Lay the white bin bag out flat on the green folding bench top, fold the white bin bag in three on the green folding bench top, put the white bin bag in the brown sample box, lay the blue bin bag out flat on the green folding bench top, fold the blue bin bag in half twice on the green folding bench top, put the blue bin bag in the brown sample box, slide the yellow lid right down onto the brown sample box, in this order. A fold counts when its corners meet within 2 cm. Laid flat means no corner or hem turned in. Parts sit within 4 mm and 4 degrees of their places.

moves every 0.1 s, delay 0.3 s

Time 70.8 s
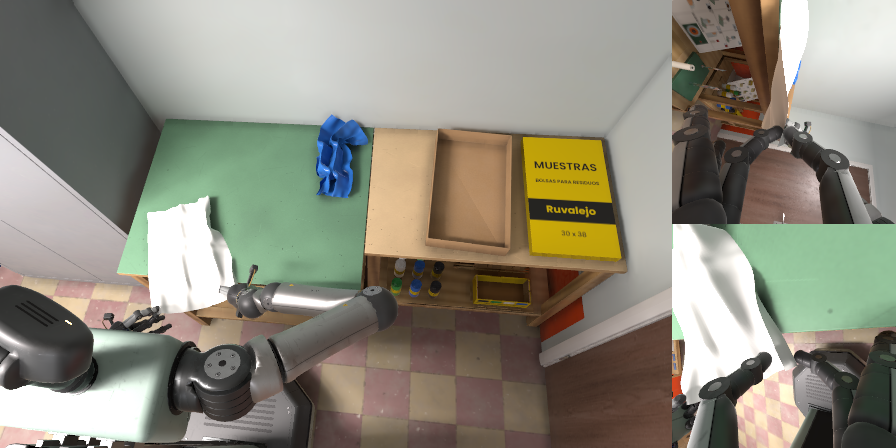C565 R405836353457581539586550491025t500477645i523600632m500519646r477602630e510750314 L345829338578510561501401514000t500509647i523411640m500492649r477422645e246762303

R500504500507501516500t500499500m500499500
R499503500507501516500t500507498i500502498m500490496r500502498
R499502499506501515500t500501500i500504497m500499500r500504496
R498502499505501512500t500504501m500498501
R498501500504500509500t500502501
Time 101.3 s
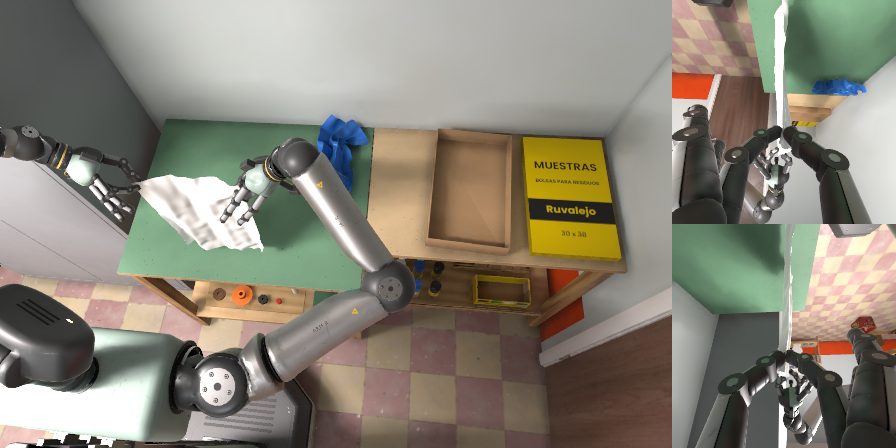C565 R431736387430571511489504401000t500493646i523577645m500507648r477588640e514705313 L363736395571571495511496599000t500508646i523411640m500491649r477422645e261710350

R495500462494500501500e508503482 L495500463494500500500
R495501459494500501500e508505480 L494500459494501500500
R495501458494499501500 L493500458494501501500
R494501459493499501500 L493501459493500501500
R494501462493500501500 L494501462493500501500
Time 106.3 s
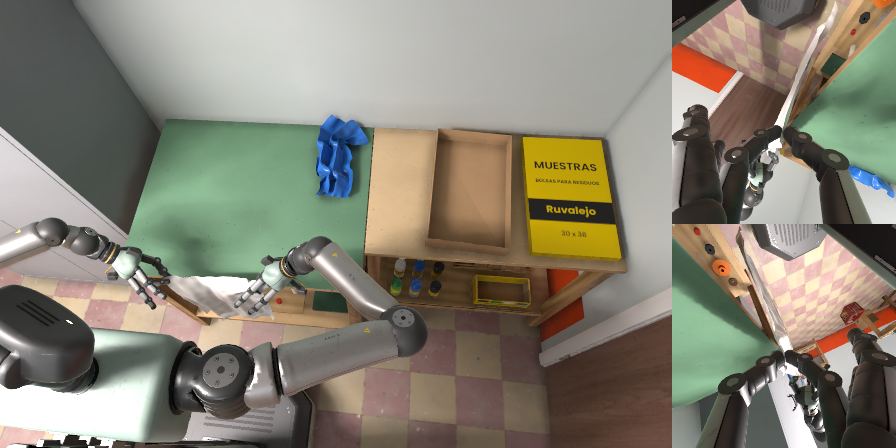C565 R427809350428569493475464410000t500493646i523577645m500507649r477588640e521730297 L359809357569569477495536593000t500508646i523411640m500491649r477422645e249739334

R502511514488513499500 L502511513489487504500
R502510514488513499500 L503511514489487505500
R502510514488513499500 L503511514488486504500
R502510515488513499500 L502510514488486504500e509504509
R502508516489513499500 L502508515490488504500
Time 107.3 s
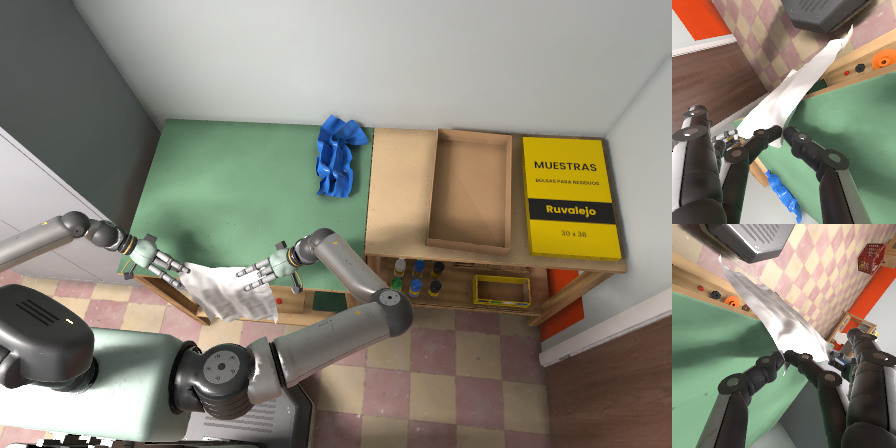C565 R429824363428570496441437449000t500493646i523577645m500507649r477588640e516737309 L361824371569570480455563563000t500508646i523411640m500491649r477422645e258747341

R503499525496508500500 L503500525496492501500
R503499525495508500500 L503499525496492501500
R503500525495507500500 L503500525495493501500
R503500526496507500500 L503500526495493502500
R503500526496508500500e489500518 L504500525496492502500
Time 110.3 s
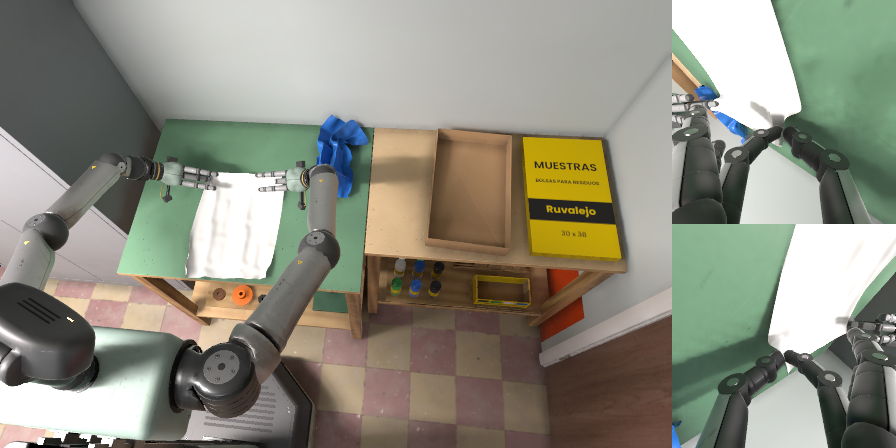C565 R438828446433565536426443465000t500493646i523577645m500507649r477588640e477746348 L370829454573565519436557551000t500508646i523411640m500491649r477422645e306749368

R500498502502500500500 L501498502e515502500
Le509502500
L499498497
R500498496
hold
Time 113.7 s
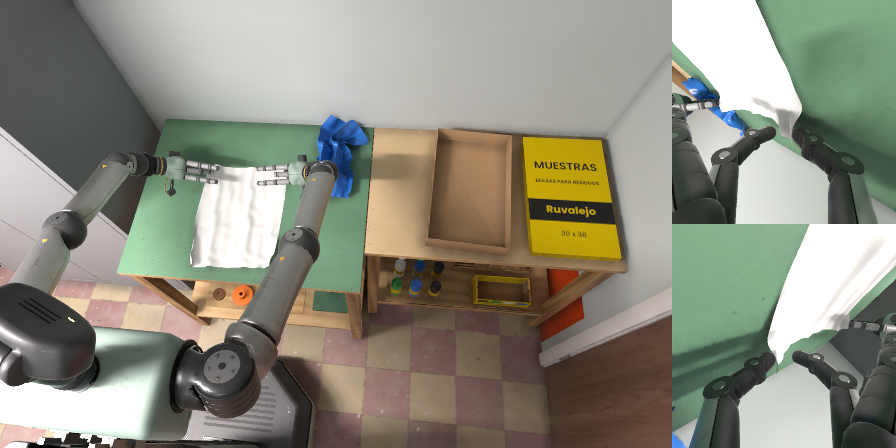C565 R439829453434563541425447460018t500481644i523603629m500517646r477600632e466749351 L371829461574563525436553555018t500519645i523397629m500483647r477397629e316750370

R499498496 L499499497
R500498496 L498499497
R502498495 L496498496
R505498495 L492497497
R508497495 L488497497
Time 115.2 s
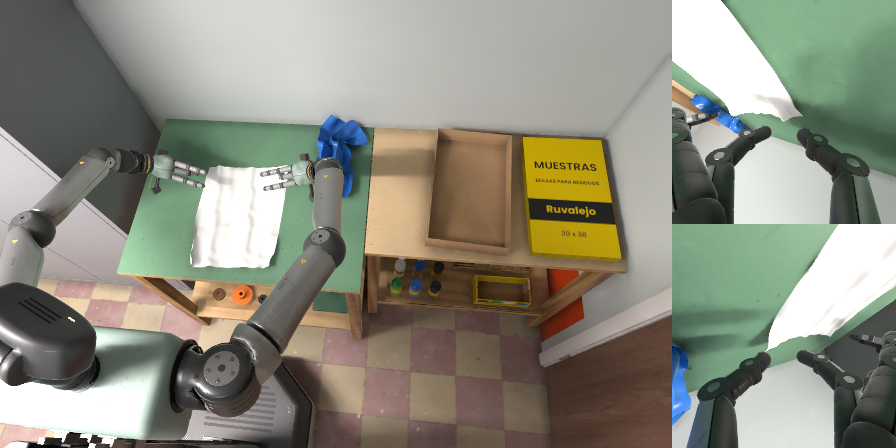C565 R445821449439568540424463447029t500475645i523603629m500523646r477600632e483740346 L363821458569568525437538568029t500524645i523397629m500477647r477397629e297744368

R494483479505487489500e509477496 L502483479507512509500
R493485476503486490500 L502485476506514509500
R493488474502486490500 L502488472504515509500
R493490471501486490500 L502490470503515509500
R492490470500485491500 L502490469503515509500e498481501
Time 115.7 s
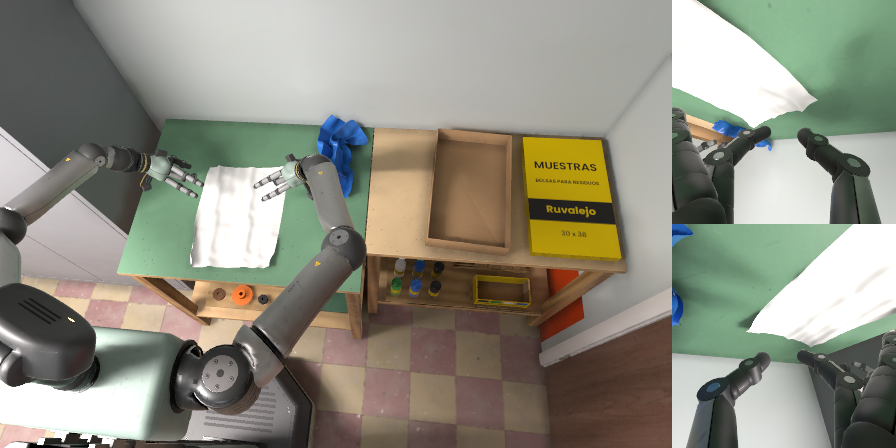C565 R442811440447576537432487428030t500475644i523603629m500523646r477600632e494728341 L364811449560576524449514585030t500525645i523397629m500477647r477397629e286735366

R492490470500485491500 L502489469503515509500
R492490471500485490500 L502490470503515509500
R492490471500485490500 L503491469503515510500
R492490471500485491500 L503490469503515509500
R492491471500485491500 L503490470503514509500
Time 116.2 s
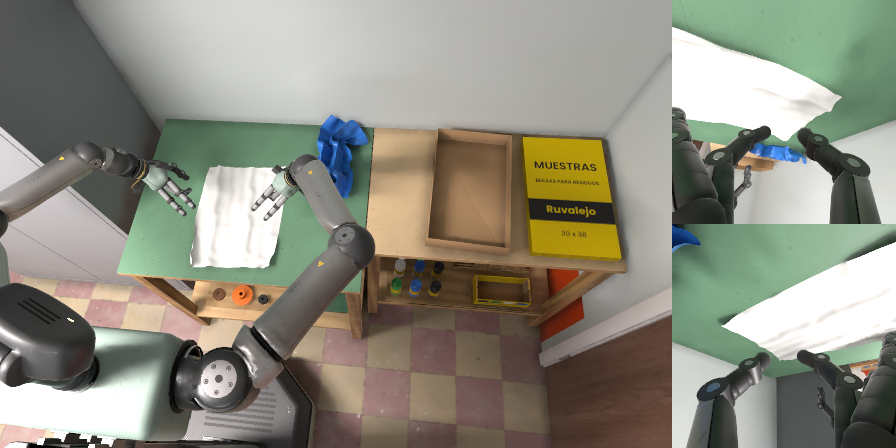C565 R439805424453584526452500412030t500475644i523603629m500523646r477600632e498717337 L365805433552584514474500596030t500525645i523397629m500477647r477397629e282725366

R493492473501487491500 L502491473502513509500
R494492477501488492500e496485501 L502492476502512507500
R496494483500491494500e494487503 L501494482501509505500
R496496489499495497500 L501497488501505503500
R498498494499498498500 L501498494500502502500
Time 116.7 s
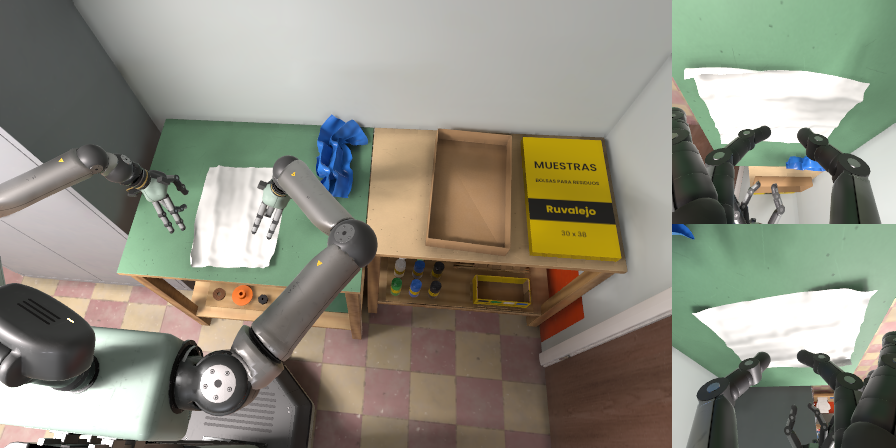C565 R435801409463592515479508403030t500475644i523603629m500523646r477600632e498708336 L367801417539592506502492600030t500525645i523397629m500477647r477397629e282717366

R499499498500499499500
hold
hold
R498500500500500501500 L500500499501502501500t500498500m500502500
R496501502 L500502500502505502500t500495500m500505500
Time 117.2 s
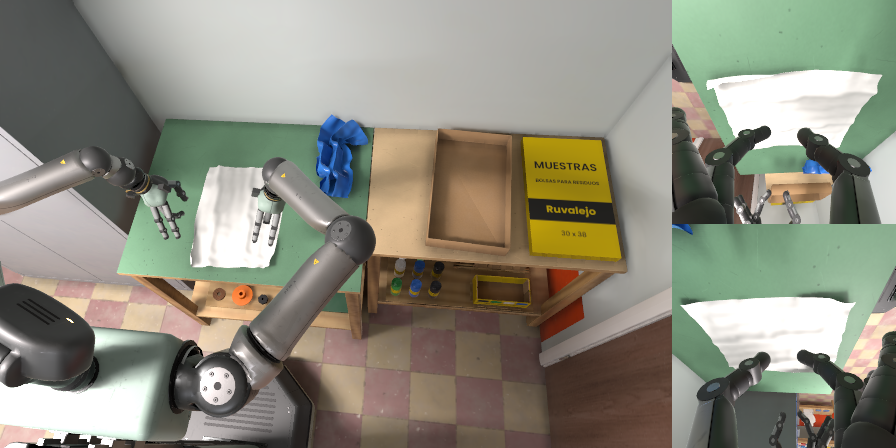C565 R434799404468594512489509401030t500475644i523603629m500523646r477600632e497704336 L367799412535594504511492599030t500525645i523397629m500477647r477397629e284715366

R493504505500500502500 L501504500503508503500
R490506507499500503500 L501507500504510505500t500495500m500505500
R488508509499500503500 L501508501506513507500t500498499m500503499r500501501
R486509510499500503500 L502508502506515508500t500495498i500503503m500508497r500502502
R486509510499500504500 L502509502506515508500t500500501i500500499m500501500r500501500
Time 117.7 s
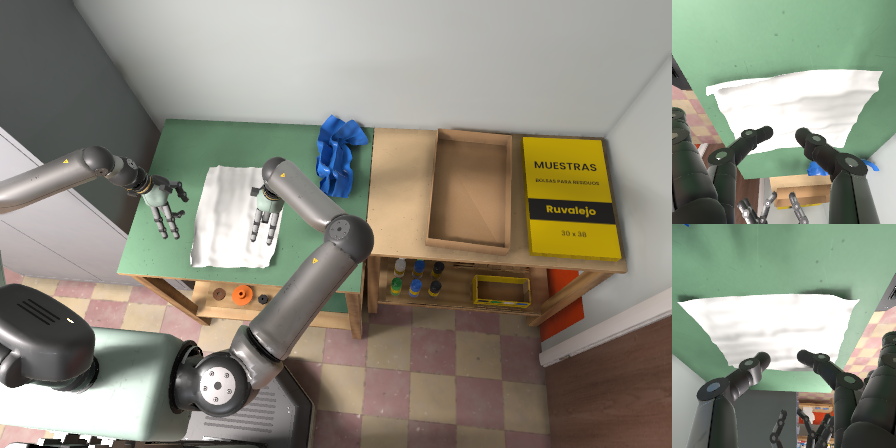C565 R432800405466593512489508401030t500475644i523603629m500523646r477600632e496706337 L367801412532595504518490598023t500521645i523397629m500481647r477397629e286714367

R486508510499500504500 L502509501507515508500t500497500i500501501m500505499r500501500
R486508510500500504500 L502509500507515508500t500494498i500503503m500509497r500503502
R486509509500500503500 L501509501506515508500t500499500i500498498m500499501r500497497
R486510509499500503500 L502509501506515508500t500501501m500495502r500493494e519494504
R486509510499500504500 L502509501507515508500
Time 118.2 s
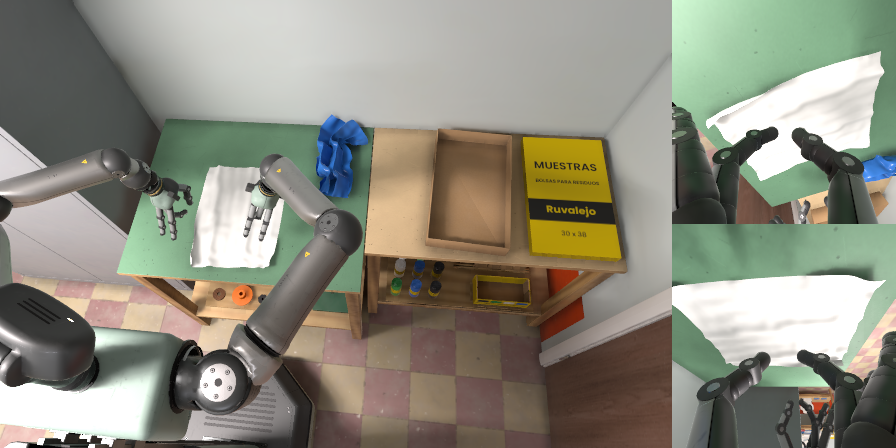C565 R425806411460591509489505401030t500475644i523603629m500523646r477600632e490711343 L368806413520598508546484587014t500518645i523400631m500486646r477400632e294712370

R486509510499500504500 L502509501507515508500r500496496
R486508510500500503500 L501509501506515508500r500499499
R486508510500500503500 L501509501506515508500
R486509510499500504500 L502509500506515507500
R486509510499500504500 L502509500507515507500
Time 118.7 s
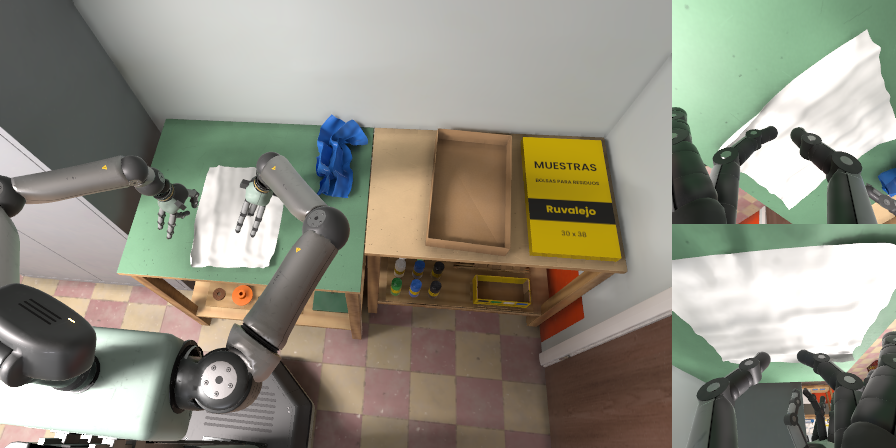C565 R417811417453588507488502401030t500475644i523603629m500523646r477600632e484717348 L369812415508599515572484568014t500517645i523398629m500485646r477397629e303710372

R486509510500500504500 L502509501507515508500
R486509509499500503500 L501510501506515508500
R486509510499500503500 L502510500506515508500
R486509510500500503500 L501509500506514507500
R487509509500500503500 L501509501506514507500
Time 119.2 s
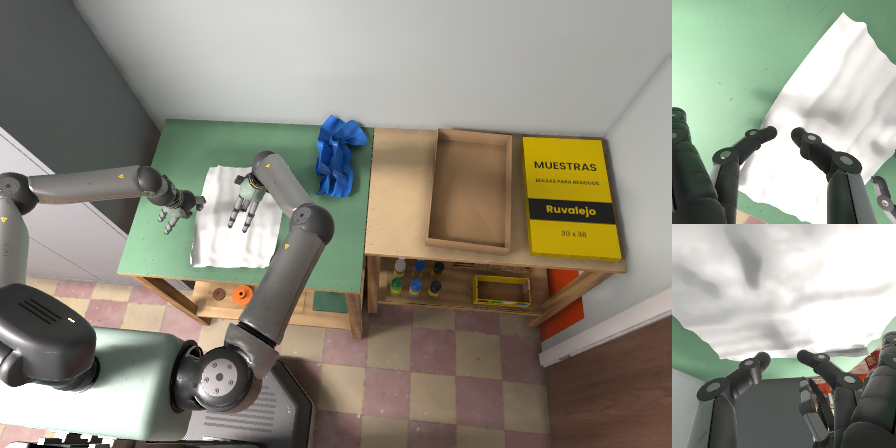C565 R409816423447585506489500401030t500475644i523603629m500523646r477600632e476723353 L370817416500597525590489542015t500517645i523398629m500484647r477397629e311710374

R488511508499501503500 L501511500506512506500
R488513508 L500513499504508505500
R489516506500500501500 L500514498502505503500e503514501
R490517505 L500515497e499521502
R492517503 L499515497
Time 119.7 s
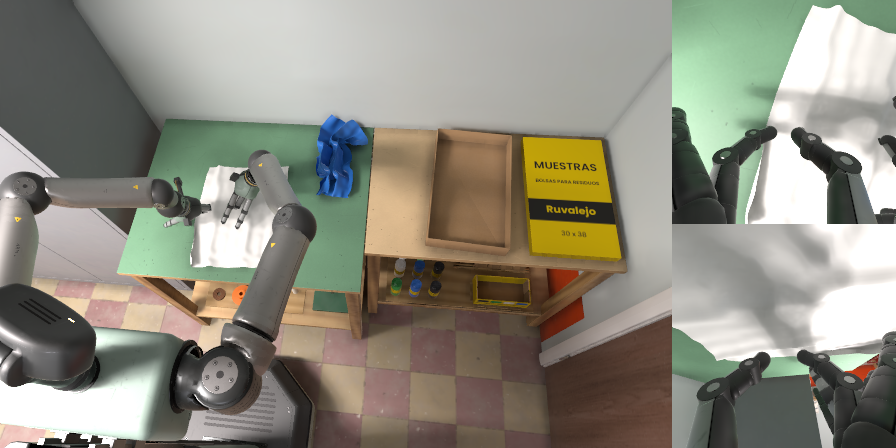C565 R402822429443582504489497401030t500475644i523603629m500523646r477600632e465730356 L371823417495593536599499516015t500517645i523398629m500484647r477397629e318711374

R493516502 L499514496
R495512502 L499510493
R496508501 L499506489
R498503500 L499503486
R499501498 L498501484
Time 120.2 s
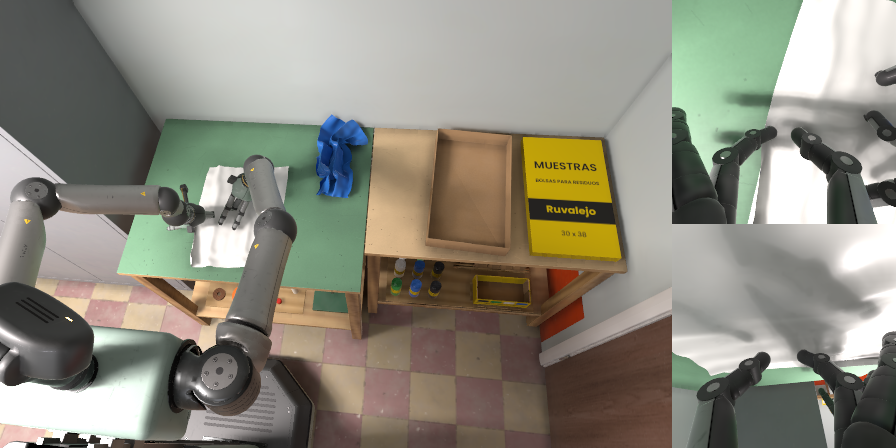C565 R397832432442581503489496401030t500475644i523603629m500523646r477600632e453737358 L370832416494592538599502511015t500517645i523398629m500484647r477397629e319718375

L498500483
L498500482
L498500483t500501500
Rt500500501 L498500483500500500500
L497500482
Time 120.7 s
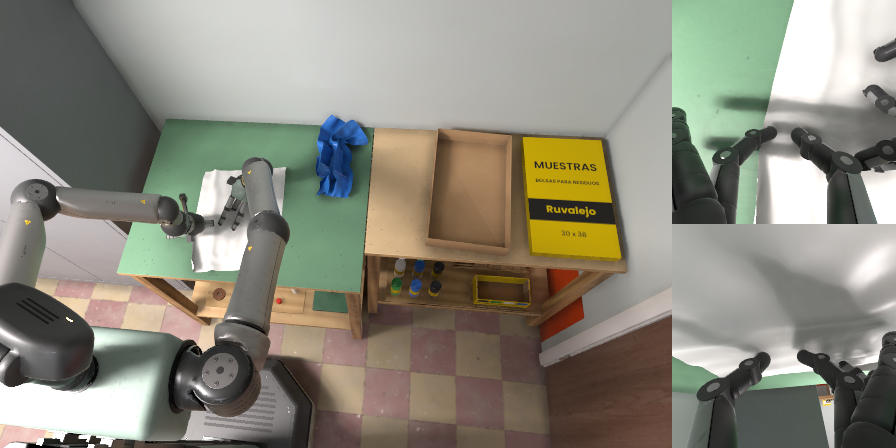C565 R396834433442581504489497401030t500475644i523603629m500523646r477600632e449740358 L370833409494592538599502512015t500517645i523398629m500484647r477397629e317719375

L497500482
L498501483
L498501483
L498501483
L498501484
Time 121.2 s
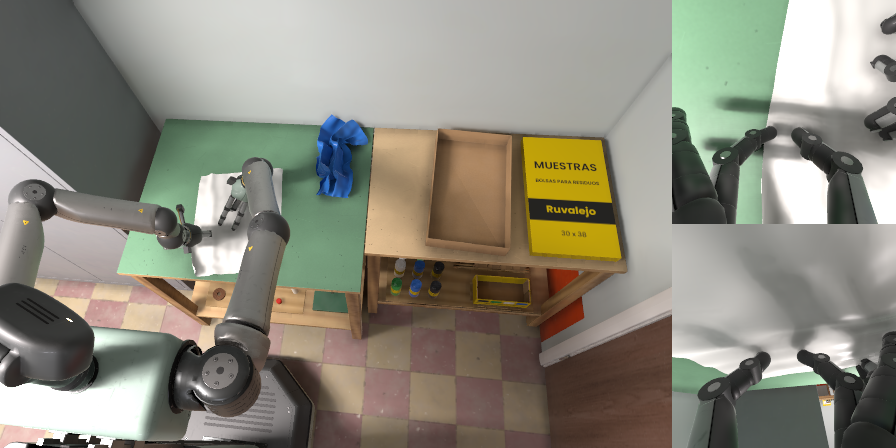C565 R396834433442581504489497401030t500475645i523603629m500523646r477600632e449740358 L369834400494592539599501511016t500518645i523398629m500484647r477397629e316720375

L498501484
L498501485
L499501486
L498501485
L498501485
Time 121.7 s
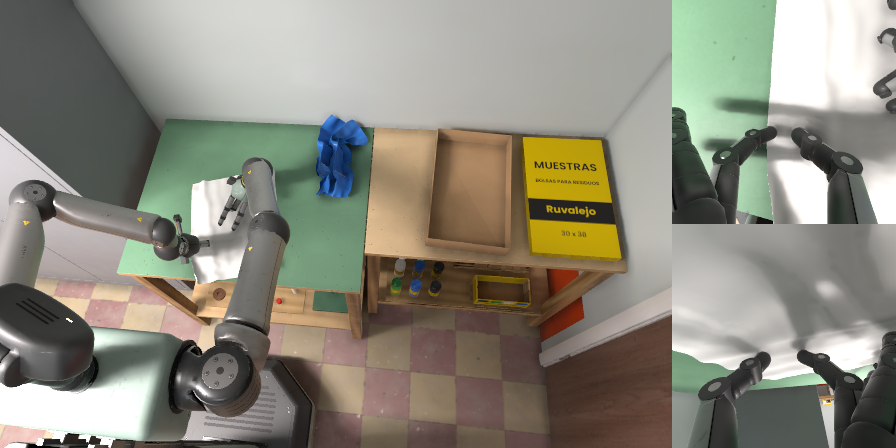C565 R396834433442581504489497401030t500475645i523603629m500523646r477600632e449740358 L368834392494592539599501512015t500518645i523398629m500484647r477397629e316720375

L498501486
L498501486
L498501486e505501500
L499501488e506500500
L499501491
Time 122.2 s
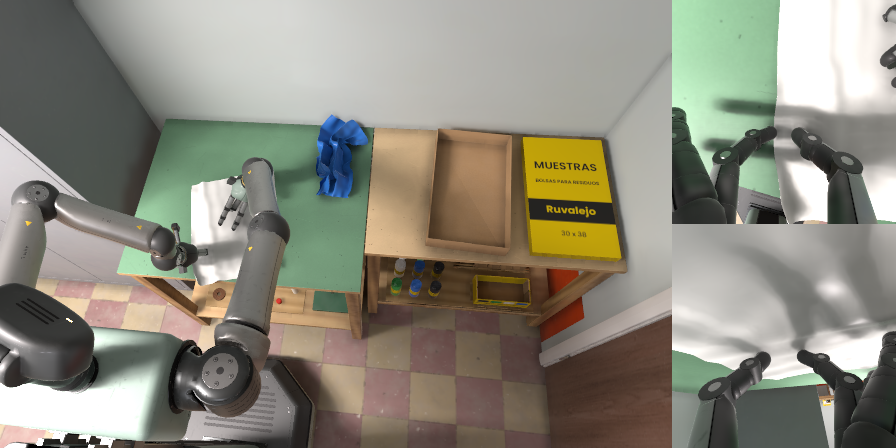C565 R396834433442581504489497401030t500475645i523603629m500523646r477600632e449740358 L367833385494592539599501512015t500518645i523398629m500484647r477397629e317721375

L499502494
hold
hold
hold
hold
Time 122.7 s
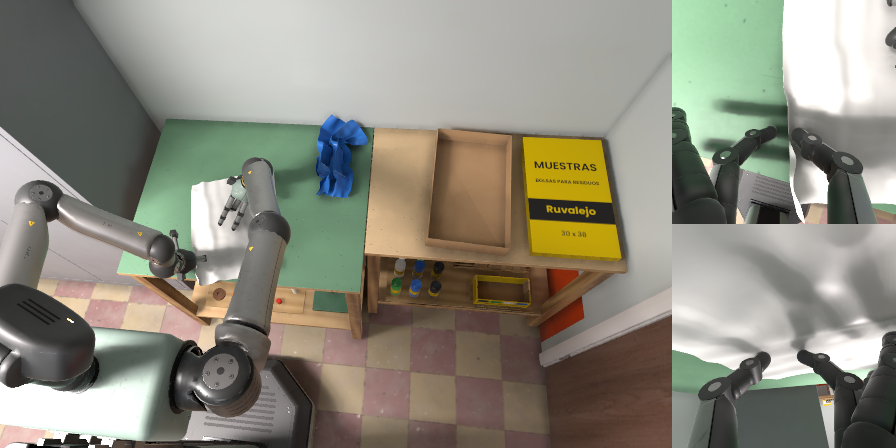C565 R396834433442581504489497401030t500475645i523603629m500523646r477600632e449740358 L367834380494592539599501512015t500517645i523398629m500484647r477397629e319721375

R501496496t500496499m500504500 Lt500502501
R503491493t500492499m500507500
R509485489500499499500t500493500
R514481484500498498500
R520482477500495498500t500498500
R526486471499492499500
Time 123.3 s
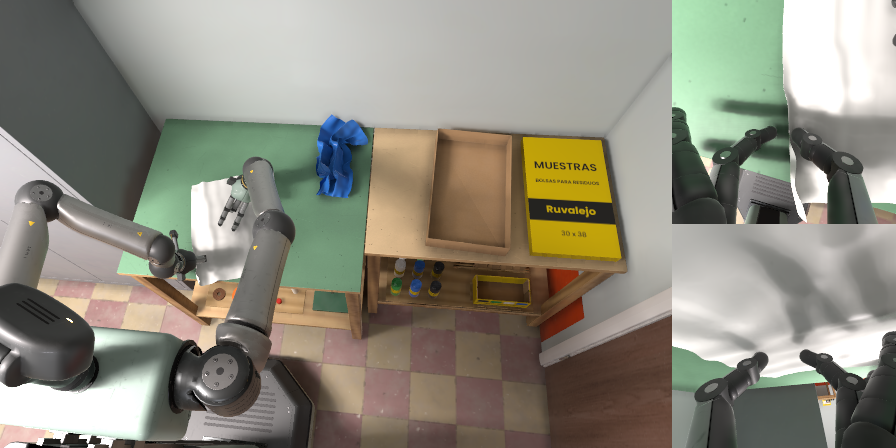C565 R397832431442581504489497401038t500471645i523603629m500527646r477600632e453738358 L367834380495592539599501512015t500517645i523398629m500484647r477397629e319721375

R532492467499490499500
R534497465500489500500
R531502467500489500500
R526506473499491500500
R518511481499493500500
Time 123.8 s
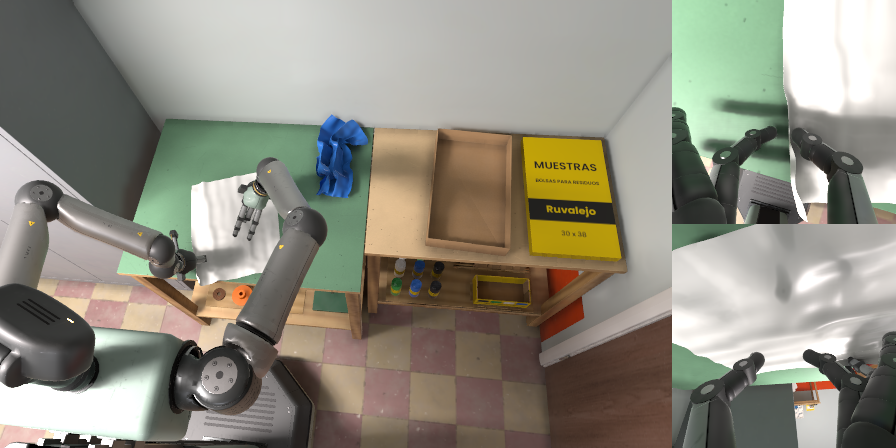C565 R411825417444583497502497400044t500468645i523603629m500530646r477600632e472728354 L367833380494592539599501512015t500517645i523398629m500484647r477397629e319721375

R512515487499495500500 Lt500502502
R507515492
R504514494500499500500
R503509495
R502505494500501499500e501501499 Lt500503501
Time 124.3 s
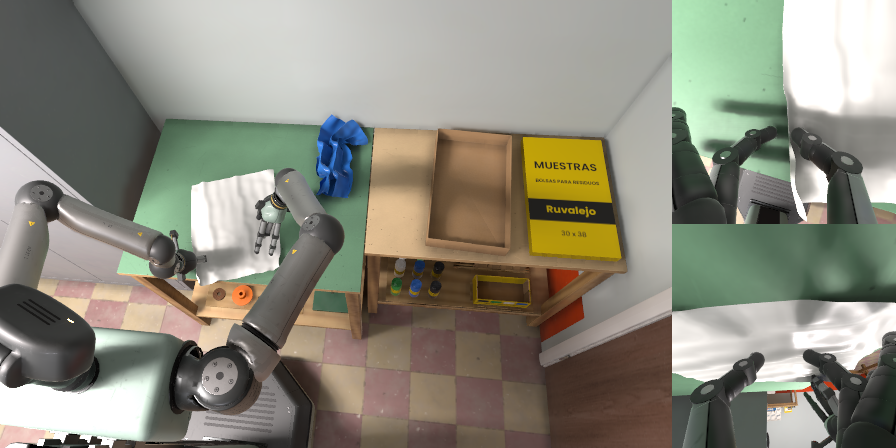C565 R423831406445583488515496401044t500468645i523603629m500530646r477600632e481727349 L367833380494592539599501512015t500517645i523398629m500484647r477397629e319721375

R503502490500504499500e509497494
R505502485500506500500t500501500e517500489
R506502481499507500500
R506501480499507500500t500502500
R505501479499508500500 L499503498t500503500
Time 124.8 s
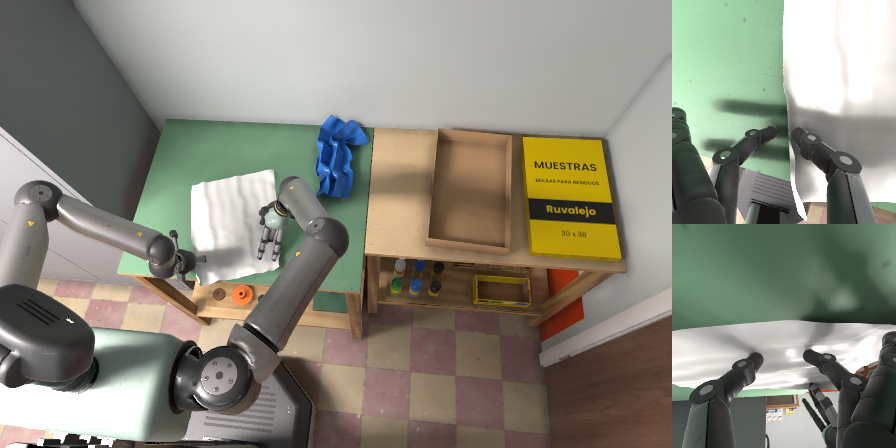C565 R424834402445583491512497401045t500467645i523603629m500530646r477600632e484729348 L367833380495592539599501512015t500517645i523398629m500484647r477397629e319721375

R504502479499508500500t500503500 L499503497
R502502479499507499500 L499503495
R502502479499506499500 L498502494
R502502480499506500500 L498502494
R502502482499505500500t500503501 L498502495t500502501
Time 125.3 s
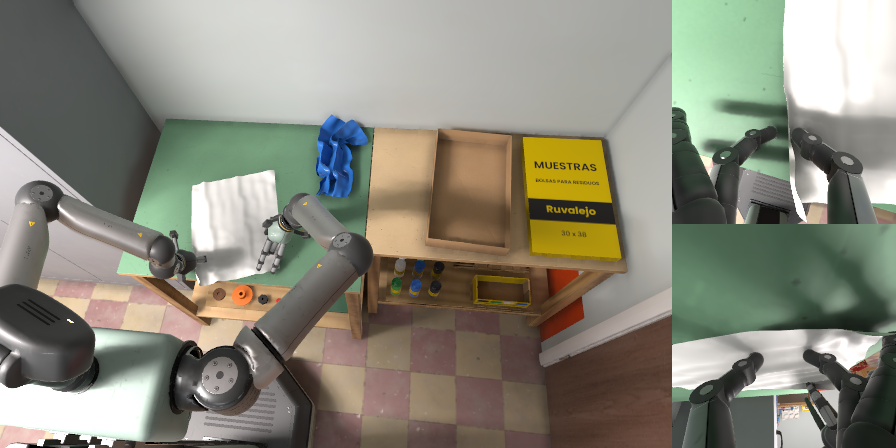C565 R427834393444583499498497400045t500467645i523603629m500530646r477600632e496729338 L367834379494592539599501512015t500518645i523398629m500484647r477397629e319721375

R501502487499504500500
R500502491 L499502497
Rt500503500 Lt500501501
R500502496
Rt500504499 Lt500501501
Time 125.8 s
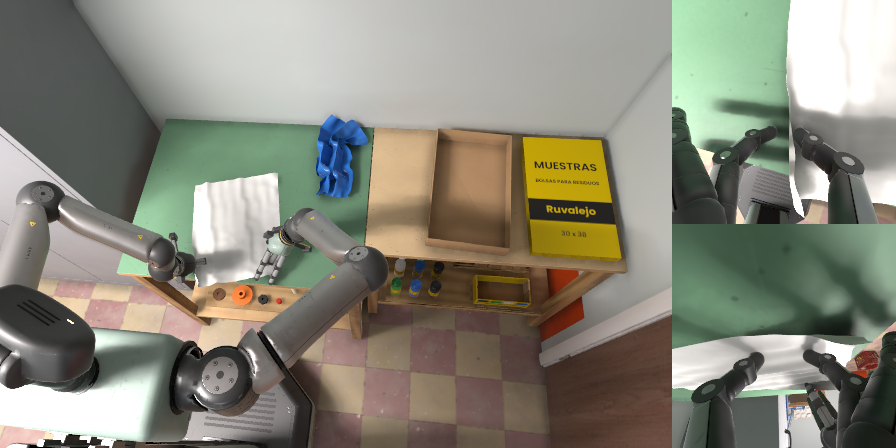C565 R428834385444583504489498401044t500468645i523603629m500530646r477600632e504729330 L367833378494592539599501512017t500519645i523398629m500484647r477397629e320721375

hold
Lt500501501
hold
L499502497t500500501
L500501496t500498500m500502500
L501500494t500497499m500504499r500501501
L503499492t500494498i500504503m500509497r500503503
Rt500502499 L505498488500498500500t500499500i500499500m500501500r500500499
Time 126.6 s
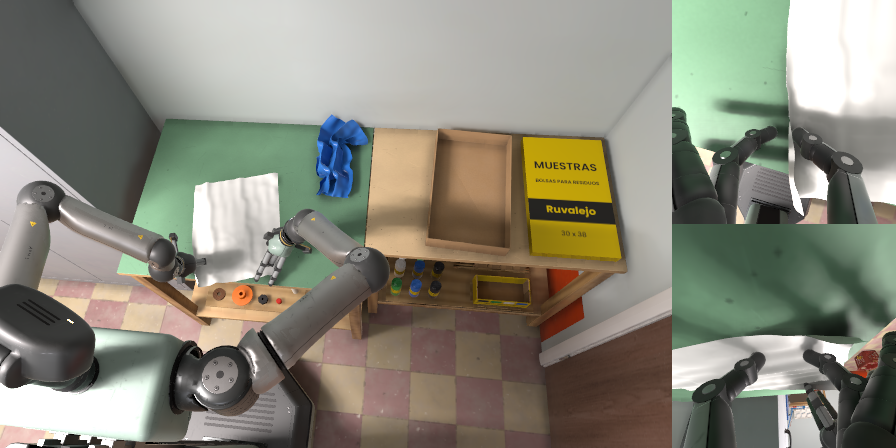C565 R428834385444583504489498401043t500469645i523603629m500530646r477600632e505729329 L367833377494592539599501512016t500518645i523398629m500484647r477397629e320721375

Rt500501500 L506498484500497500500i500499499m500498501r500499499
L506499481500497500500
L506500481500497500500r500496497e524497499
L505500483500497500500r500497497e527491497
L505499485500497500500t500498500m500501500r500499499e522494498
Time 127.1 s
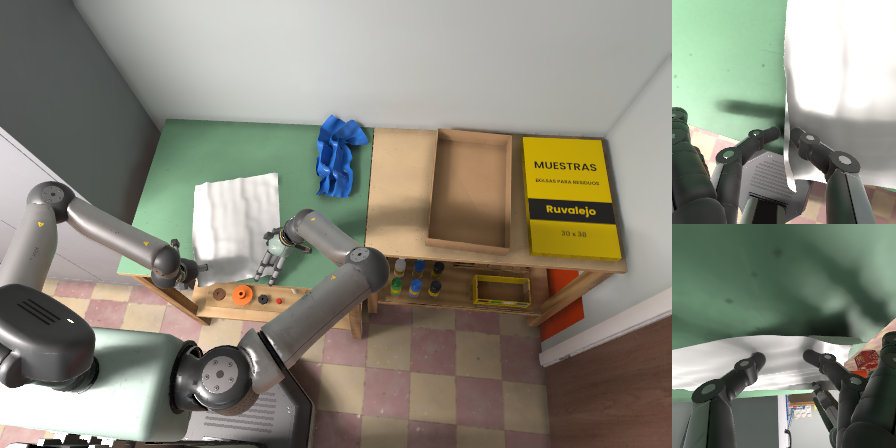C565 R428834384444583504489498401043t500469645i523603629m500530646r477600632e505729329 L370833371493592538599501514010t500515645i523398630m500488646r477400631e325722375

R499502498 L503499488500498500500t500495500m500505500
Rt500501500 L501500492500498500500
Rt500500499 Lt500495500m500505500
Rt500499500 Lt500495500m500505500
R499501498 Lt500495500m500505500
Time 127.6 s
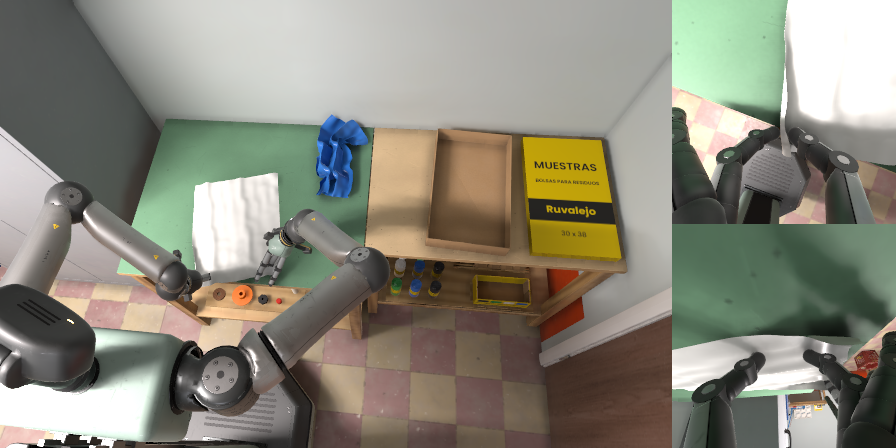C565 R428834384444583504489498401043t500469645i523603629m500530646r477600632e504729329 L372833364491592538598502519006t500513645i523398629m500489647r477397629e337720373

R499500498t500501500m500499500r500503498 Lt500495500m500505500
R499494498t500502500i500499501m500496499 Lt500494499m500506499
R499488499t500507499i500495504m500489498r500499500 Lt500493499m500508499
R499481500t500511498i500494505m500484496r500494505 Lt500494497i500501501m500509496r500501501
R499478499t500500501i500501499m500502501r500501499 Lt500489495i500504504m500516492r500504504
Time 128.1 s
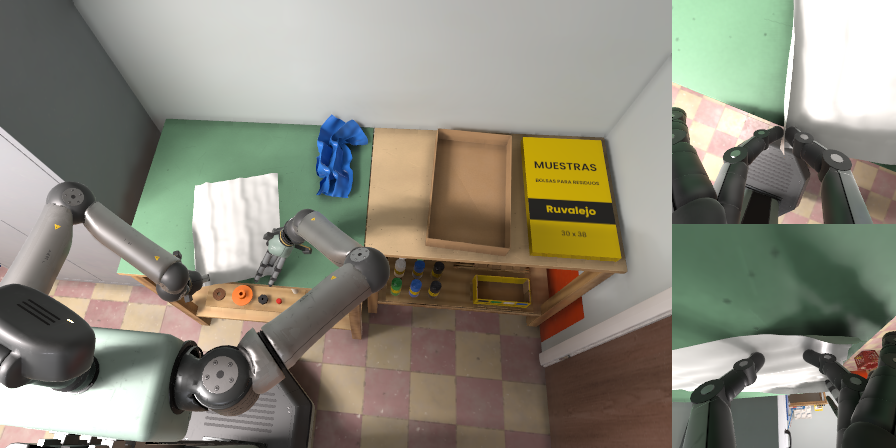C565 R428834384444583504489497401043t500469645i523603629m500529646r477601631e505729329 L373833363491592538598502520000t500509646i523398629m500492648r477398629e338721373

R499482499t500497501 Lt500485493i500506505m500522489r500506505
R499488499 Li500506505r500507506
R499495499r500502498 Li500506505r500508506
Li500506505r500505504
Li500507505r500504503
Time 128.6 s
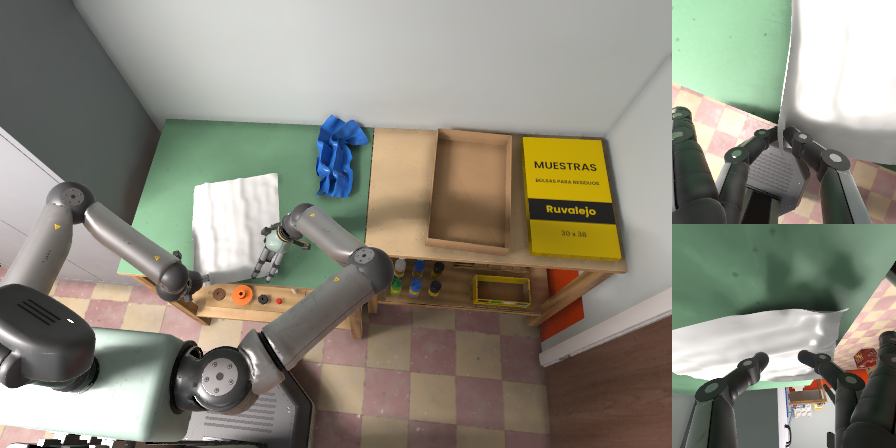C565 R428826384444583504489497401033t500473645i523601631m500524646r477600631e507725328 L373833363491592538598502520000t500508646i523401632m500493648r477401633e338721373

Lr500504502
Lr500502501
Li500504502r500502501
R499498499 Li500504503r500505503
R498498499 Li500505503
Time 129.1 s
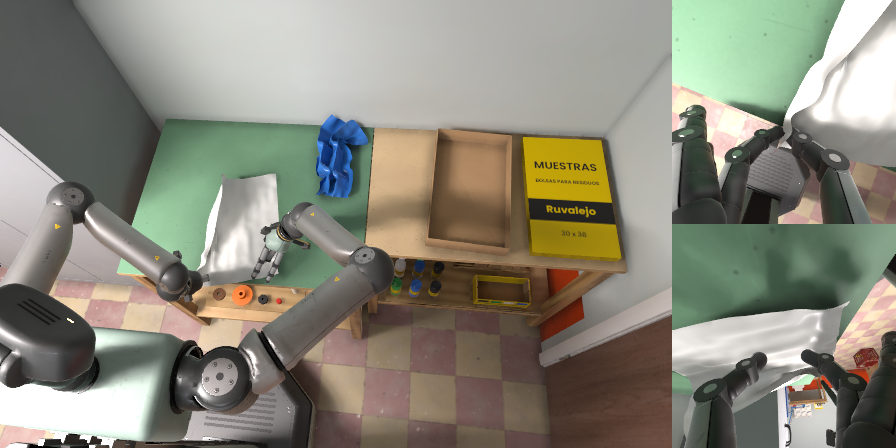C565 R428825384444583503489497401039t500471645i523602629m500527647r477602629e507725327 L373833363491592538598502520000t500508646i523411640m500493648r477411640e338721373

hold
Li500499499
Li500500499
Li500501500r500501500
Li500503502
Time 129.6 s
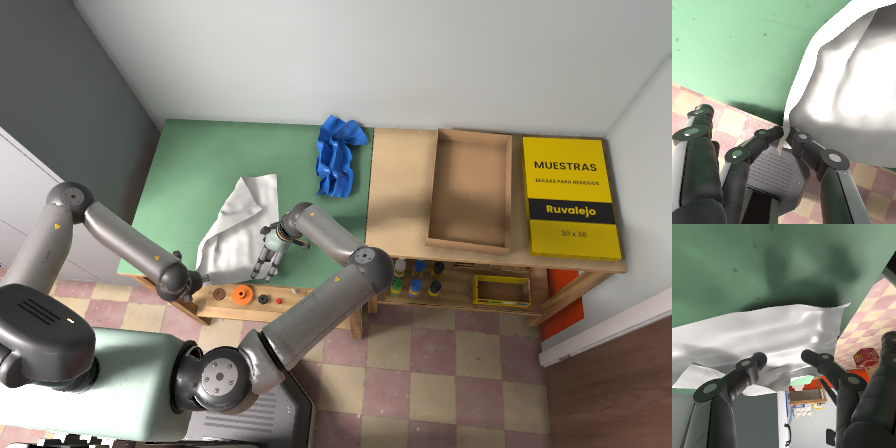C565 R428824384444583503489497401039t500471645i523602629m500527647r477602629e507724327 L373833363491592538598502520000t500508646i523416643m500493648r477416643e338721373

Li500505502r500501500
Li500504502r500503501
Li500502501r500504502
Li500502501r500504502
hold
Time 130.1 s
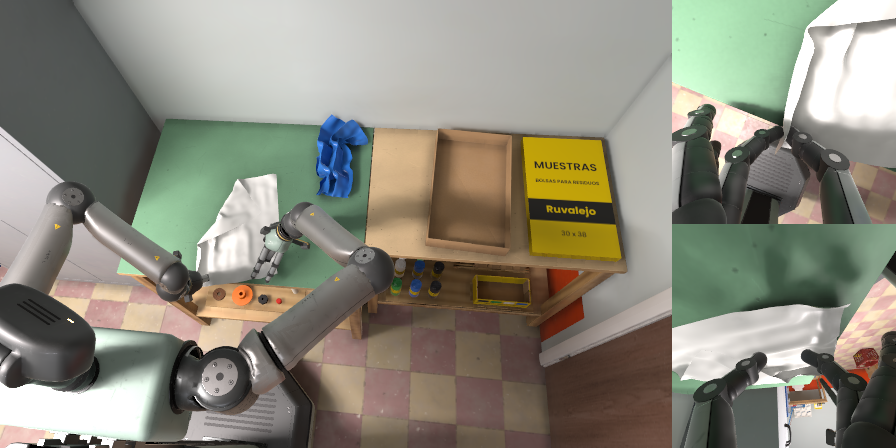C565 R428824384444583503489497401039t500471645i523602629m500527647r477602629e507724327 L373833363491592538598502520000t500508646i523418644m500493648r477418643e338721373

Li500501500
Li500501500
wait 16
R500498496502500500500 L498499498500501498500
R500496492505500500500 L498499498500502497500
R502494486508500500500 L496498498501503494500
R503493481512500500500 L495498497501503491500
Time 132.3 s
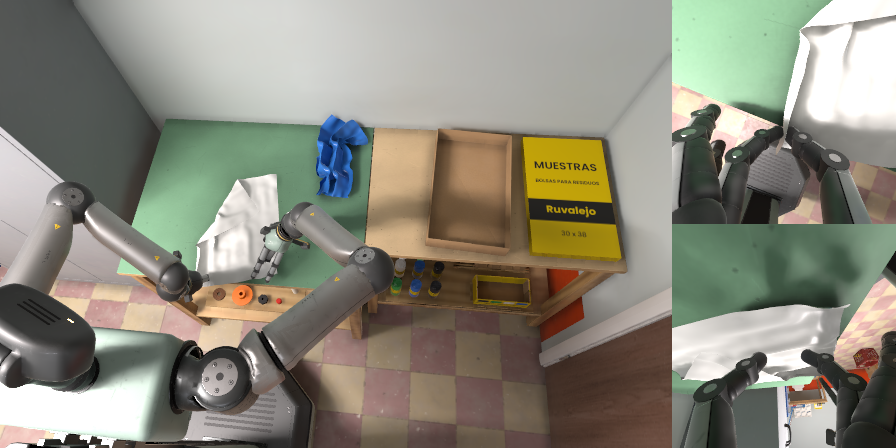C565 R428824384444583504489497401039t500471645i523602629m500527647r477602629e507725327 L373833363491592538598501520000t500508646i523423645m500493648r477422645e338721373

R504491477515499501500 L493498497500504489500
R504489474517499501500 L493498497500505488500
R504490473517499501500 L493498497501506488500e440511498
R504490472517499501500e516502455 L493498496501506488500e427519493
R504490473518499501500 L492498496501505487500e418522482
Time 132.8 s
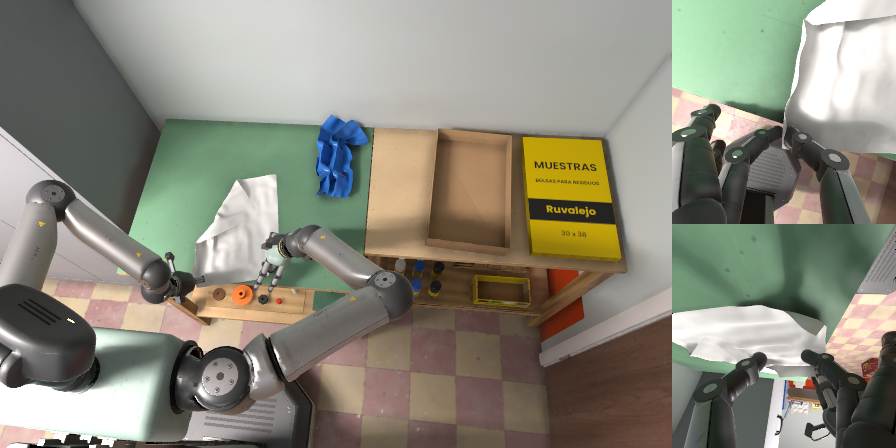C565 R430820375443580521490518402039t500471645i523602629m500527647r477602629e515725314 L371833362507592539598487514000t500508646i523423645m500493649r477422645e325721375

R503492474518499501500 L492498496501505487500e416523472
R503496475517499501500 L492498495501505488500e423523464
R503499477517498501500 L492498495501504489500e432524459
R503503478517498500500 L492498495502504489500e441523456
R503506478518498500500 L492499495502504489500e450521455
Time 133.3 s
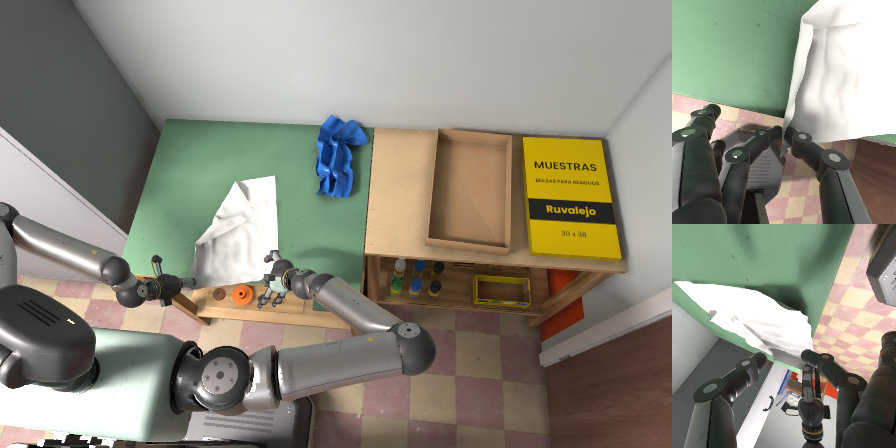C565 R433816361441568544491549413039t500471645i523602629m500527647r477602629e524727288 L368832360531587538593465504000t500508646i523422645m500492649r477422645e288730368

R502506478518498500500e499508484 L492499494502504489500e460517457
R502507479518498500500e499510490 L492499493502504488500e467514459
R503508477519498499500e499512495 L493499493502504488500e473510463
R503507479518498499500t500501500m500499500e498514501 L493500493502504489500e479507468
R501509481518498500500t500503499i500499501m500495499r500499501 L492500494502503489500
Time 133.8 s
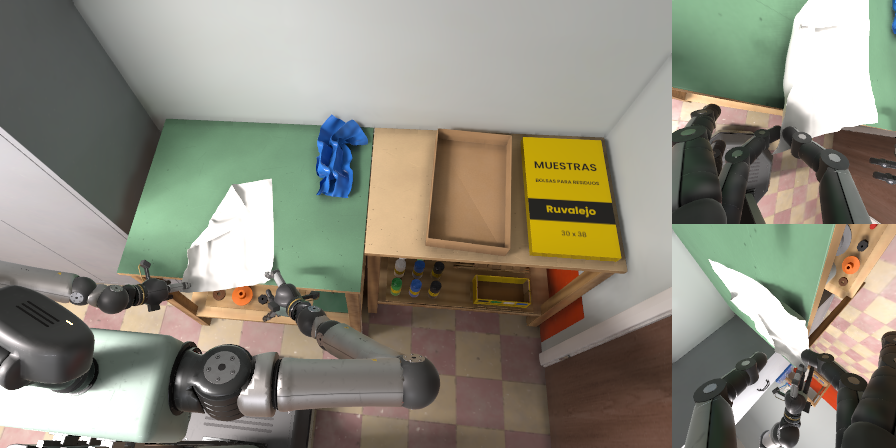C565 R434817352439552560493571430039t500471645i523602629m500527647r477602629e525729274 L365831358548579538586449497000t500507646i523422645m500492649r477422645e259741345

R500512483518499499500t500501500i500501500m500499500r500501500 L491500493502503489500
R499515488518500499500t500503499i500500501m500495499r500499501e493533512 L492500493501503488500
R498518490517500499500t500500501i500501500m500501500r500501500e489539513 L492501492500502488500
R498519491517500498500 L491501492500502489500
R497519494517500498500 L491501492500502489500
